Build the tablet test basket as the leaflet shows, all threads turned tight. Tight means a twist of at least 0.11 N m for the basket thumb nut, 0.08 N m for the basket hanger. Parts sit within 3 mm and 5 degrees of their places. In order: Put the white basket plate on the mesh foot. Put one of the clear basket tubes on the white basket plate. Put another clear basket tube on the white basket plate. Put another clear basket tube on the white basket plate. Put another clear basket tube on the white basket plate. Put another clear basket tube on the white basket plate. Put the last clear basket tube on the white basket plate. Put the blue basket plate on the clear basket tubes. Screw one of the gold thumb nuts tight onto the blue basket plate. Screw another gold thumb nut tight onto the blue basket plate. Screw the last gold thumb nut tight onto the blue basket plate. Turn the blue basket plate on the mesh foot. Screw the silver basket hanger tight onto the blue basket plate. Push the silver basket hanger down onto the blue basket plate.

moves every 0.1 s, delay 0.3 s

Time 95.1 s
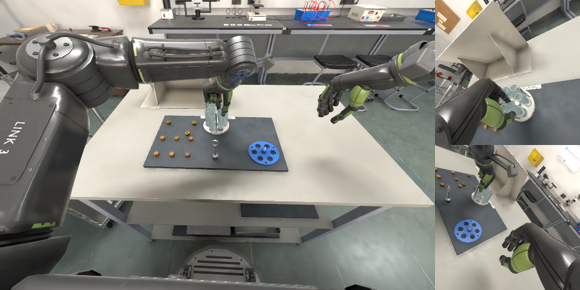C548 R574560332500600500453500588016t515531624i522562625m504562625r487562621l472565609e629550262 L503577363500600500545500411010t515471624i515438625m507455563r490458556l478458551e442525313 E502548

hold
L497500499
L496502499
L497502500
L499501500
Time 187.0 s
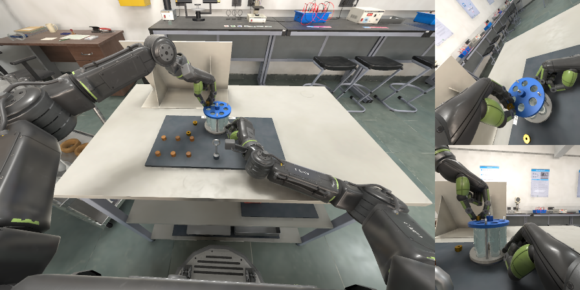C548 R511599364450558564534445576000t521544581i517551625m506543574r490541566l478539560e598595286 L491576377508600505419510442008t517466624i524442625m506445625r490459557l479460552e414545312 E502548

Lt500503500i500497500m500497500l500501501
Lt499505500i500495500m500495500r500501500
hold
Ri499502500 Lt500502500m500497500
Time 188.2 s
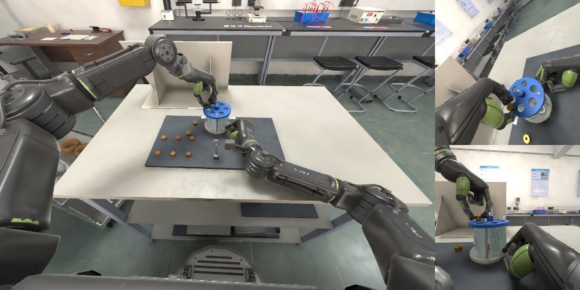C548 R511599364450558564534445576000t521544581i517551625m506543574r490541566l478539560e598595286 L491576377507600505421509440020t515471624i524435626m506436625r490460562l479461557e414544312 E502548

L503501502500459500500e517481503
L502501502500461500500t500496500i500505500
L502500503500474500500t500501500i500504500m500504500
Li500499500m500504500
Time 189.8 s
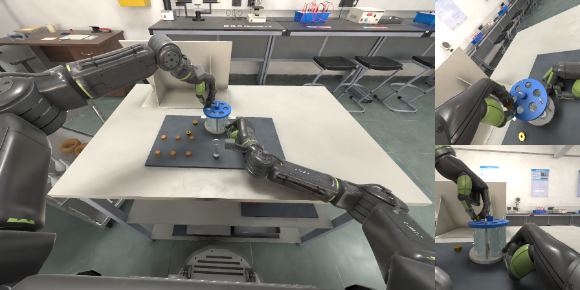C548 R511599364450558564534445576000t521544581i517551625m506543574r490541566l478539560e598595286 L491575377506600506429509430008t517465624i524442625m506442624r490460559l479460554e413540311 E502548

L503501502500501501500t496489496i498508497r500499499
Lt496487495i498509496m500504498l500499499
Li498510496r500499499
Lt497490496i499508497m500503498
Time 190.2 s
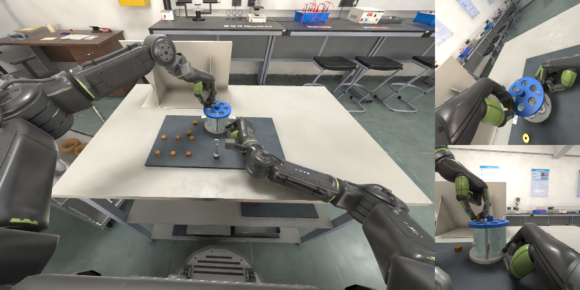C548 R512599364450558564534445576000t521544581i517550625m506543574r490541566l478539560e598595286 L491575377508600506419510442008t518465624i524441626m506443624r490459557l478459552e413543312 E502548

Lt499496499i500503499m500501499
Lt500501500i500499500m500499500r500501501l500501500
Lt500503500i500497500m500497500
L502501502t500504500i500496500m500496500
Lm500497500
Lt500501500
hold
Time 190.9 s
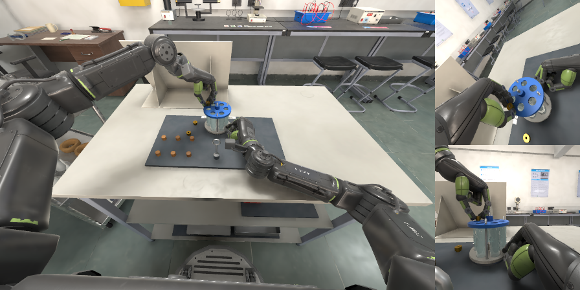C548 R512599364450558564534445576000t521544581i517551625m506543574r490541566l478539560e598595286 L491575377508600506419509443011t518467624i524439625m506441624r490459557l478459551e414543312 E502548

L501501503499498500500t499500500i500499500m500498500r500500502l501500501
L501501503499485501500t498501500m501498501r500502503l501501505
L502501502500469501500m501498501r500501505
L503501502500461500500e500476496
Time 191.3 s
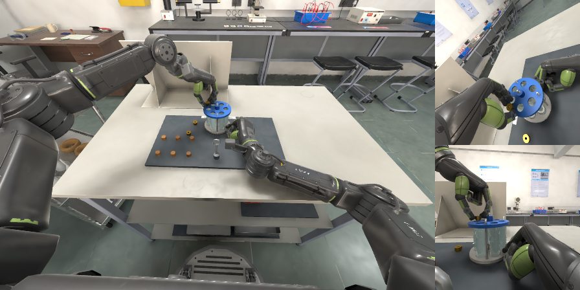C548 R512599364450558564534445576000t521544581i517551625m506543574r490541566l478539560e598595286 L491575376508600506419509443017t518469624i524436625m506438624r490459557l478459551e414543312 E502548

L503501502500459500500t499497500i500504500m500504500r500499506l500500504
L503500502500459500500
L502501502500461500500i500505500m500505500
L502501503500474500500t499497500i500505500m500504500
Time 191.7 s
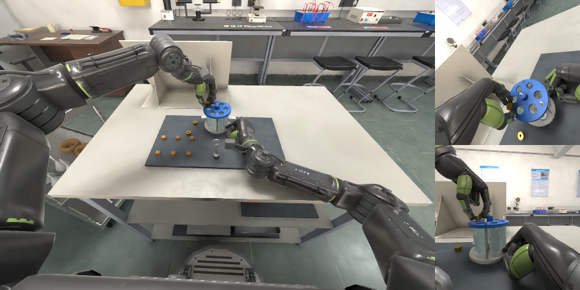C548 R511599364450558564534445576000t521544581i517551625m506543574r490541566l478539560e598595286 L491576376505600508445509417019t516470624i524435625m506436625r490460562l479461556e413537311 E502548

Lt500502500i500505500m500499500
L501501502499498500500i500505500
Lt500497499i499501499m500503499
L501501502499502500500t501491498i498503498m500506498r499500497l500500498
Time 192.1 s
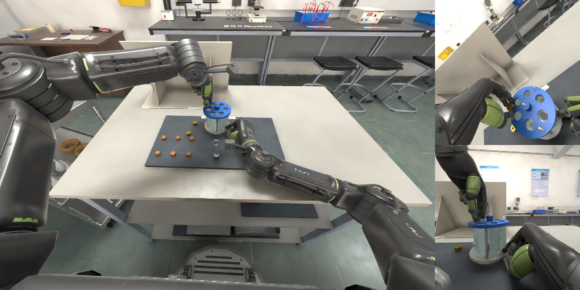C548 R511599364450558564534445576000t521544581i517551625m506543574r490541566l478539560e598595286 L491576376501600510493510401012t515468624i524441625m506440626r491459566l479461559e421532313 E502548

L501501502499515500500t501488498i498505498m500507498l501500497
L501501501500531500500t501489497i499506498r500500497e478507493
L501501501500539500500t500489497i499507498m499506498r500500497l501499498
L501502502500541500500t499488496i499509497m499507497r500500497l501500498
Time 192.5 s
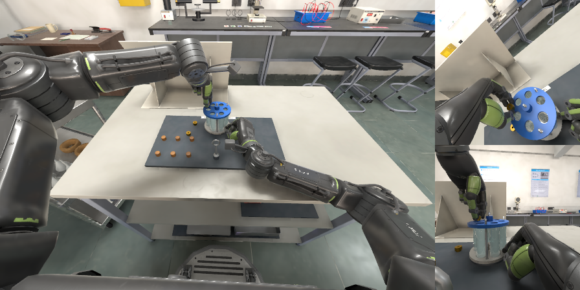C548 R511599364450558564534445576000t521544581i517551625m506543574r490541566l478539560e598595286 L491576376501600509494509401011t515467624i524442625m507441625r490459566l479460559e421532313 E502548

L501502503500541500500t497487495m499508496r500500497l500500498
Ri499503500 L501502504500539500500t497486495i498508497m500508496r500500497l500500498
L501501503500526499500l500500498
L502501502500511500500r500499497l500499498
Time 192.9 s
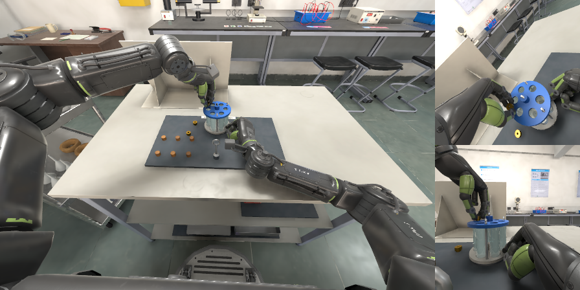C548 R511599364450558564534445576000t521544581i517550625m506543574r490541566l478539560e598595286 L491576376505600508446509416008t518465624i524443625m506442625r490460562l479460555e413536311 E502548

hold
Lt495487495i498510496m500505498l500499498
Lt496489496i499508497m500504498r500499499
Lt498496499i499503499m500501499r499500500l501500500
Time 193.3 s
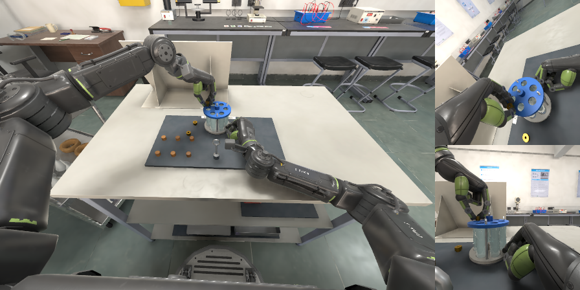C548 R511599364450558564534445576000t521544581i517550625m506543574r490541566l478539560e598595286 L490576376508600506419509442007t518465624i524442626m505444624r490460559l479460553e413543311 E502548

Lt500501500i500499500m500499500r500500501l500501501
Lt500503500i500497500m500497500
Lt500504500i500496500m500496500l500500501
hold
Lt500501500m500498500
Lt500499500
